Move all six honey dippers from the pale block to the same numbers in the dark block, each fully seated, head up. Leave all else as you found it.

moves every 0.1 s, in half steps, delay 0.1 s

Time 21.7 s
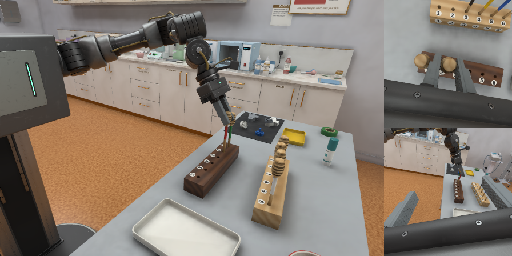C525 R436517314552512585581460456110e347546259 L530565404547583471448500415024e480504482

L500512500
L500512500
L500512500
hold
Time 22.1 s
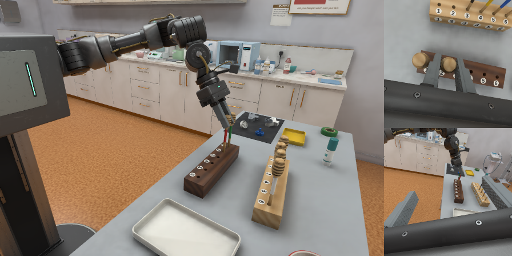C525 R436517314552512585581460456110e347546259 L530567404547583471448500415024e481505482

hold
hold
hold
hold
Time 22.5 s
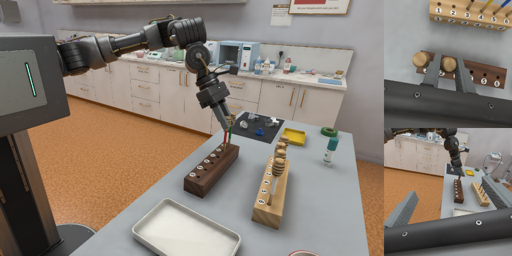C525 R435517314552512585581460456110e347546259 L530568404547583471448500415024e481506482

L500502502500500500510
L500502502500500500507
hold
hold
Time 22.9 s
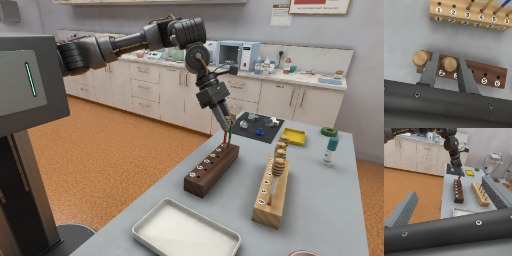C525 R435517314552512585581460456110e347546259 L530568405547583471448500415034e481506483

hold
hold
hold
hold
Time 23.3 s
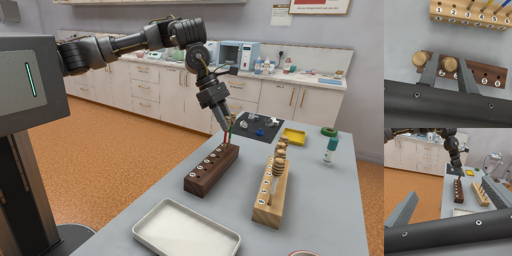C525 R435517314552512585581460456110e347546259 L530568405547583471448500415031e481506483

hold
hold
L498480500
L500460500
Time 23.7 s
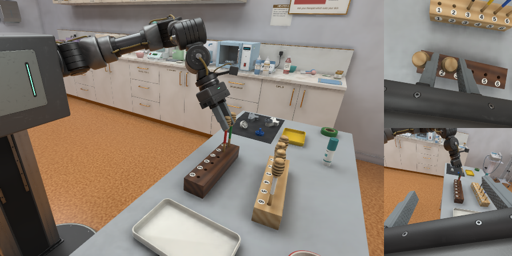C525 R436517314552512585581460456110e347546259 L530568405547583471448500415031e481506483

L500438500
L502432496
L516438475500498500500
L532456451500494500500
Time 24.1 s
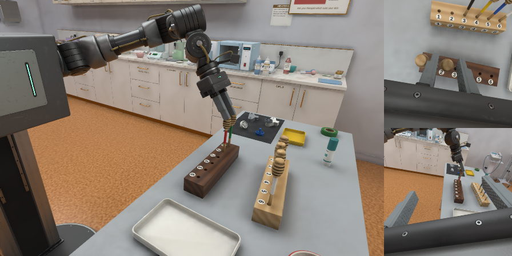C525 R436517314552512585581460456110e347546259 L531558405547583471448500415031e480501482

L549476424500492500500
L560494409500490500500
L568506408500490498500e499498371
L572512416500490498500
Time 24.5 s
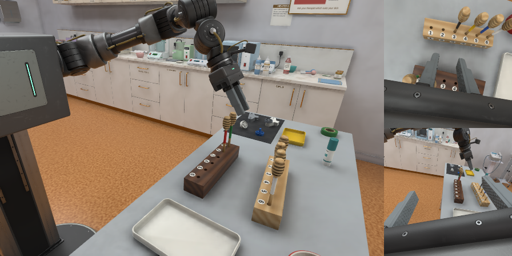C525 R436517314552512585581460456110e347546259 L539552392548583473452499412031e480497465

L564514439500492498500
L550518462500494498500
L529514485
hold
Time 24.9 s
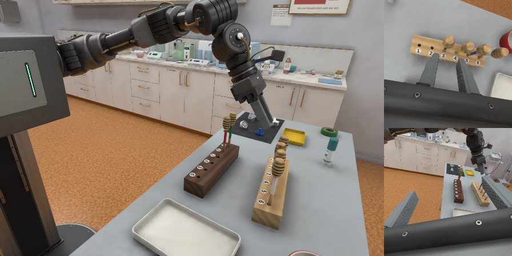C525 R436517313552512585581460456110e347547259 L551555379549584476457500410031e479500443

hold
hold
hold
L506526499
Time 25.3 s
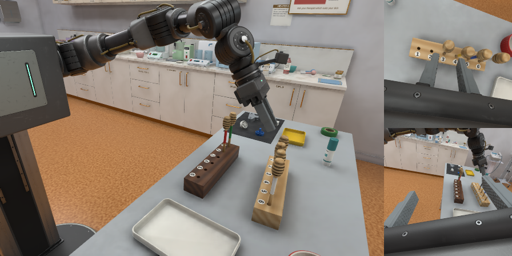C525 R435517314552512585581460456110e347547259 L553556379550583476457500410031e479500442

L510552499498500498500
L516564495
L523552490
L531532485
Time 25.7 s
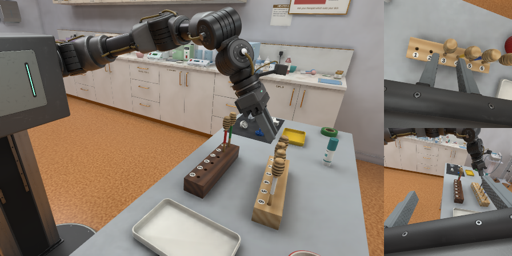C525 R435517314552512585581460456110e347547259 L555563378551583476457500410031e481505442

L536512481500500500497
L531502485
L521498490
hold
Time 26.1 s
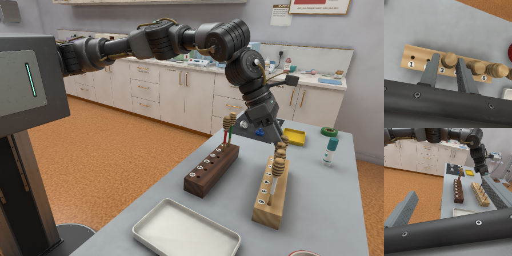C525 R436517314552512585581460456110e347546259 L561567375550583476457499410028e479510432

hold
hold
L500498500500500500472
hold
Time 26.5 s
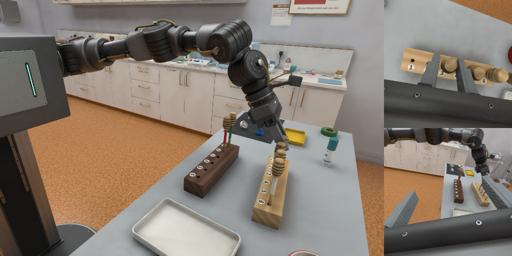C525 R436517314552512585581460456110e347547259 L562567375551583476457500410028e479511430

hold
L500500500
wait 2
L500482500
L500464500
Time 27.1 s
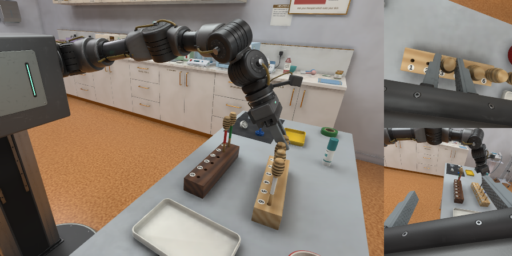C525 R436517314552512585581460456110e347547259 L562567375551583476457500410024e478511429

L500442500
L494438503
L473444514
L449462530502504500500
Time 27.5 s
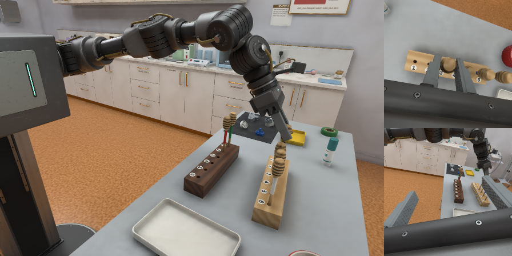C525 R436517314552512585581460456110e347547259 L562558375551583476457499410024e476506426

L430476546500506500500
L417488553500508500500
L409496556500508502500
L403500556500508502500
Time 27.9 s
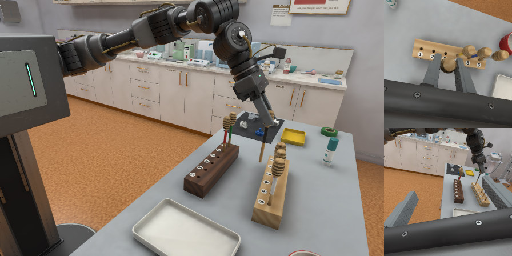C525 R436517314552512585581460456110e347547259 L550553382551582475455500411024e480499449

L403504556500508502500
L405510556500508502500e492484590
L426522544502506502500e490484565
L451532528502504502500
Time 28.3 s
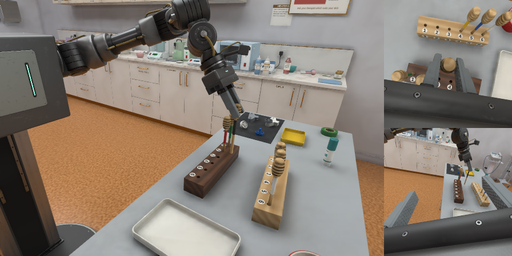C525 R436517314552512585581460456110e347546259 L531553392549582472450500413024e480498469

L479530510
hold
L500504502
L498498502
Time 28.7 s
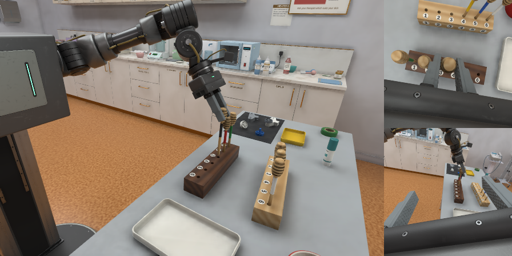C525 R436517314552512585581460456110e347546259 L525558396548583471449500414024e480498474

hold
hold
hold
L500504500
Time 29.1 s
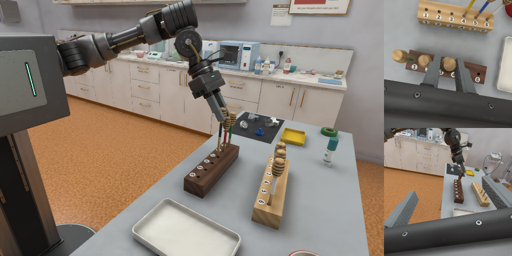C525 R435517314552512585581460456110e347546259 L525558396548583471449500414024e480498475

L500506502498502498500
L500510502
L500512502
L500514500
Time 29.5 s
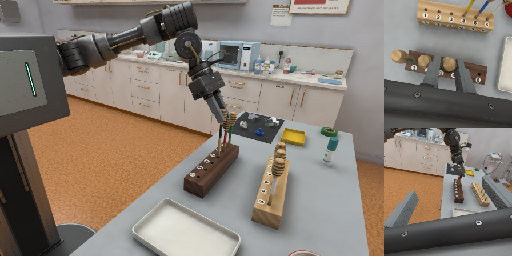C525 R435517314552512585581460456110e347546259 L525559396549582471448500415024e480499476

L500514498
L500512498
L498512500
L498512502
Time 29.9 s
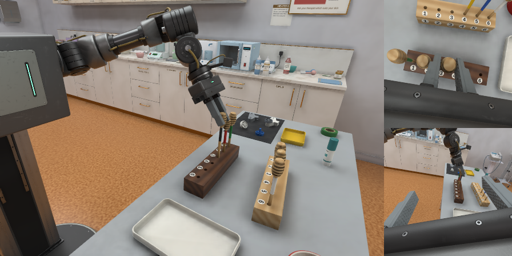C525 R436517314552512585581460456110e347546259 L525562396549582471448500415024e481500475

L500512502
L500512500
L500512500
L500512500
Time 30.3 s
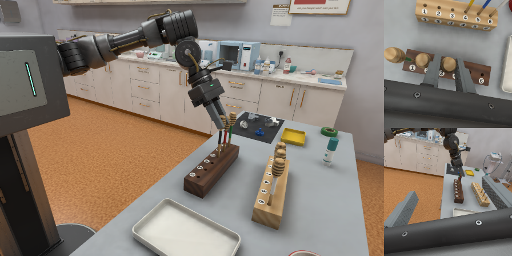C525 R436517314552512585581460456110e347546259 L525564396549582470448500415024e481502476

L500512500
L500512500
L500512500
L500508500
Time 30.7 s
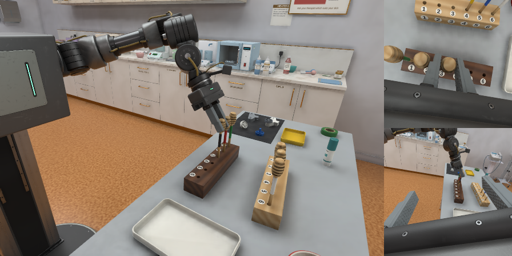C525 R436517314552512585581460456110e347546259 L525567396549582471448500415024e482503476

hold
hold
L500502500500500500510
L500502500500500502507
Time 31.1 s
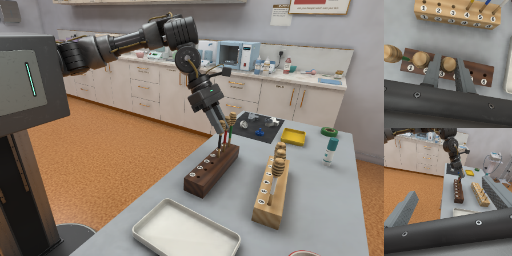C525 R435517314552512585581460456110e347546259 L525567396549582470448500415024e482504476

hold
hold
hold
hold
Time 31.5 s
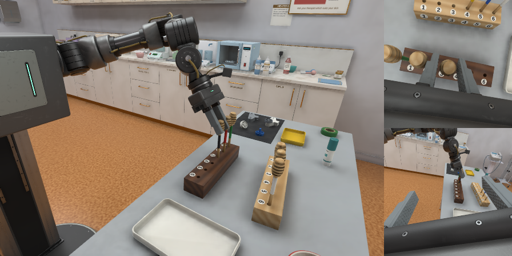C525 R436517314552512585581460456110e347546259 L525568396548582470448500415031e482504476

hold
hold
L500480500
L500460500
L498440500
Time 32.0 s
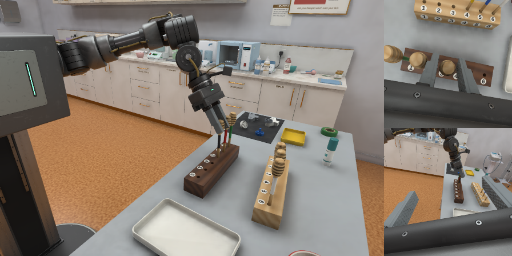C525 R436517314552512585581460456110e347546259 L525566396548582470448500415031e482504476

L500434496500498498500
L516442477500496498500e489460467
L534456451500494500500
L551476426500492500500
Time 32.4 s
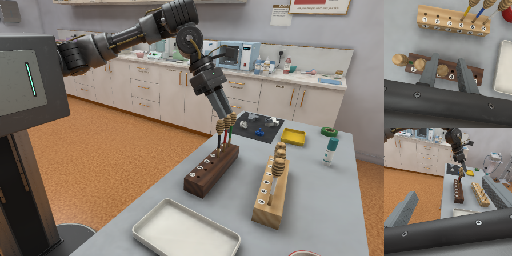C525 R435516314552512585581460456110e347546259 L527554393549582471449500414031e480497474

L562492411500490500500
L570506408500490498500
L574512414500490498500
L564516437500492498500
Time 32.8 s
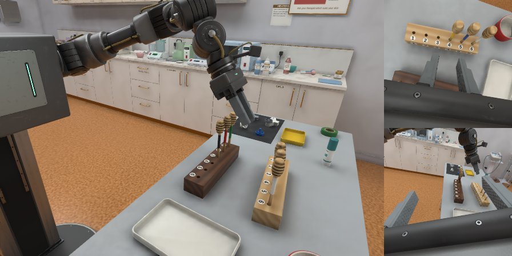C525 R436517314552512585581460456110e347546259 L539553377551582474454500411031e479496453

L550516462498494498500
L529512487
L512506497
hold
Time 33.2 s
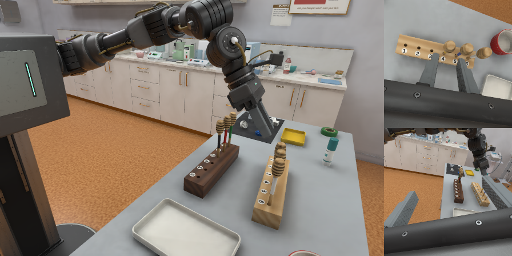C525 R436517314552512585581460456110e347546259 L548556370552582476458500409031e478500437

hold
hold
hold
L506528499
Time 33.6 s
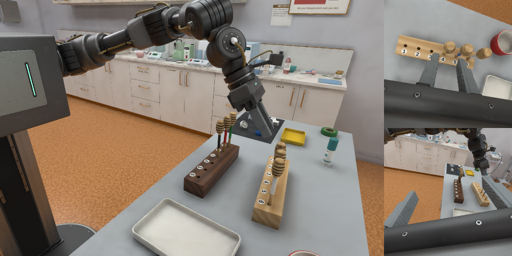C525 R435517314552512585581460456110e347546259 L548555370552582475458500409031e478500437

L510552497
L519566494502500500500
L525554488
L532532483
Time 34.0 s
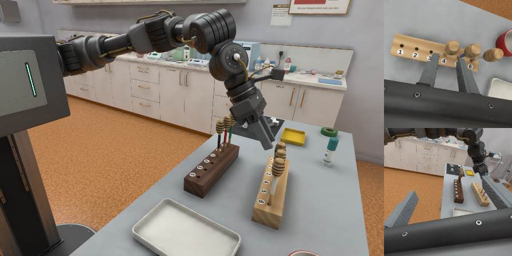C525 R436517314552512585581460456110e347546259 L550565369552582476457500409031e479505436

L536512483500500498497
L529500487
L519498492
hold
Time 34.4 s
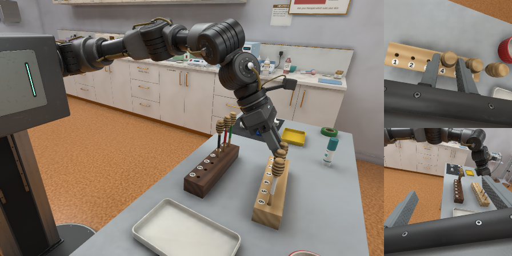C525 R435517314552512585581460456110e347546259 L556567366552582476457501410028e477510427

L504500500
hold
L500500500500500500472
L500500500
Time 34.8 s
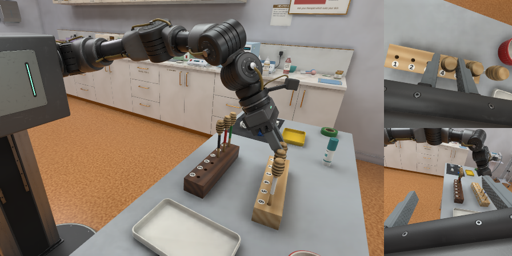C525 R436517314552512585581460456110e347546259 L557567366552582476457501410028e477510425

hold
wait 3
L500482500
L500464500
L500442500
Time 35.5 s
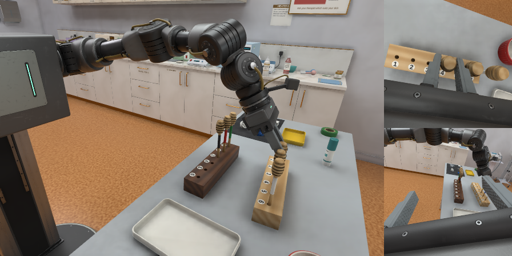C525 R436517314552512585581460456110e347546259 L557567366552582476457501410024e476510425

L496436504
L477444514
L451462528500504502500
L430478546500508502500
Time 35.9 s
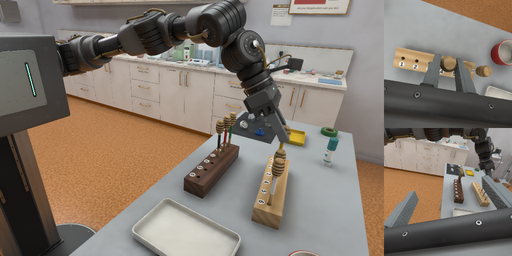C525 R435517313552512585581460456110e347546259 L556556366552582476457501410024e474504425

L413490556500508502500
L402498560502508502500e518476618
L399500557502510504500e509480605
L399504557502510504500e502482595
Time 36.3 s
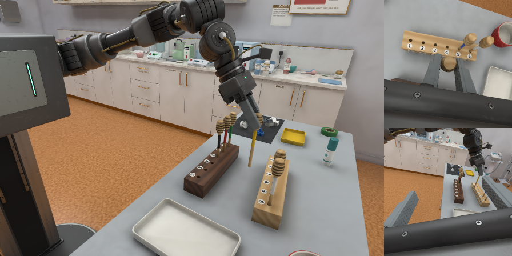C525 R436516314552512585581460456110e347546259 L540553376551582474453501412024e479498449

L405510556502508504500e495478582
L430522544502506504500e495486558
L456532526502506504500
L481530512
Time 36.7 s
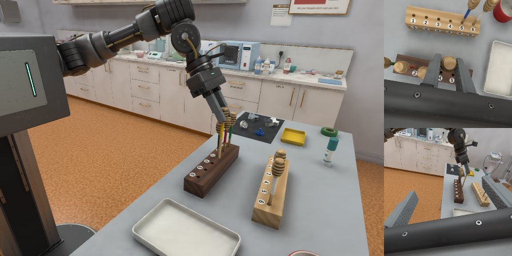C525 R435516314552512585581460456110e347546259 L522554386548583471448501414024e479494465

hold
hold
hold
hold
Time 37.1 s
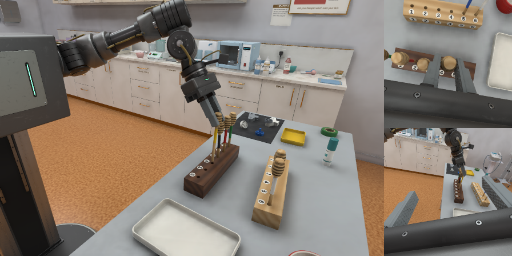C525 R436517314552512585581460456110e347546259 L520558387547584471447501415024e479495467

L498500500
L498502500500500498500
L496504502498500496500
L494506501499500494500
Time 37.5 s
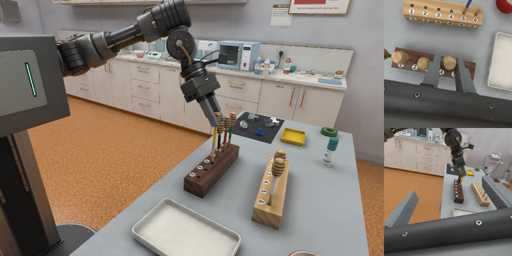C525 R436517314552512585581460456110e347546259 L520558387547583471447501415024e479495467

L496508502498500496500
L498512500
L502514500
L500514500
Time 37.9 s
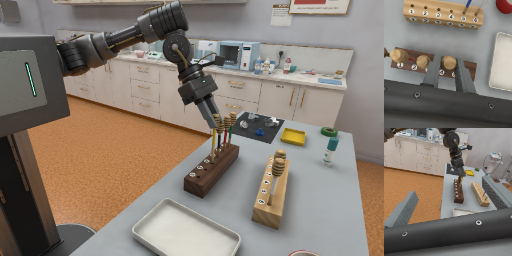C525 R435517314552512585581460456110e347546259 L519560388549582471447502415024e480496468

L500512500
L498510500
L500512500
L500512502
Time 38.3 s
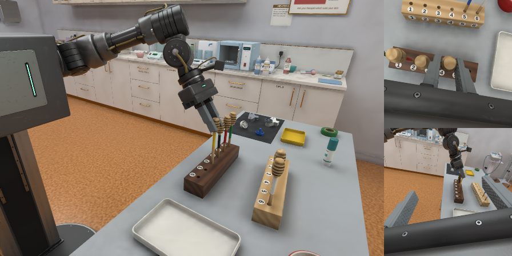C525 R436517314552512585581460456110e347546259 L519562387549582471447501415024e480498468

L500514502
L500512500
L500512500
L500512500
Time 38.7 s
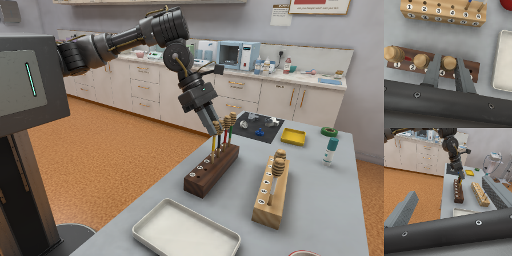C525 R436517314552512585581460456110e347546259 L519565388549582471447501415024e481499468

L500512500
L500510500
hold
hold
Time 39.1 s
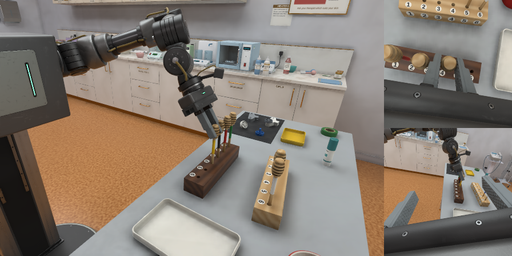C525 R436517314552512585581460456110e347546259 L519567388549582471447501415024e481500467

hold
L500500500500500500510
L500500500500500500507
hold
hold
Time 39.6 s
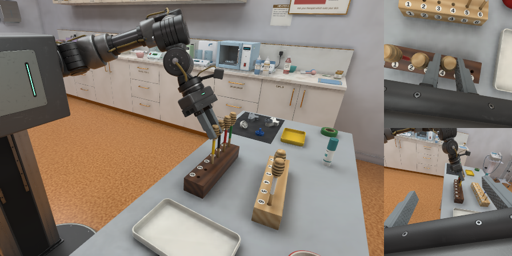C525 R436517314552512585581460456110e347546259 L519567388549582470447502415031e481501468

hold
hold
hold
hold
